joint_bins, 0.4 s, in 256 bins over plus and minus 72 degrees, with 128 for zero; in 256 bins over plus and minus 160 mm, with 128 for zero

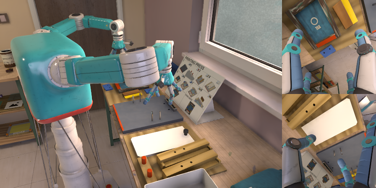R joints 84 95 -81 122 102 -81 -46, 368 -385 246, 0 0 -100, 0 100 0, 68, tips 0 -44 123, 95 0 110, 0 38 123, -95 0 110. L joints 88 57 -77 100 -82 86 -29, 470 211 236, 0 0 -100, 0 -100 0, 126, tips 0 73 123, 73 0 123, 0 -73 123, -73 0 123. Torso joints 463. Base. Camera -134 -1009 703, 46 75 -48, 84 -54 -3

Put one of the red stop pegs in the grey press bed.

108 157 118 144 116 151 111 63 128 138 126 127 128 129 128 115 124 129 128 129 128 128 128 128 128 128 128 255 128 128 128 128 128 128 128 128 128 128 128 128 128 128 128 128
